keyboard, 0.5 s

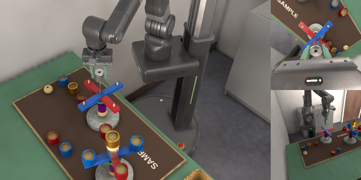R -124 855 891, 0 100 0, -100 0 1, 39. Base. Camera 1147, 2 73 69, 100 -2 0

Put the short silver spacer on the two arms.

> a1 f11 x9
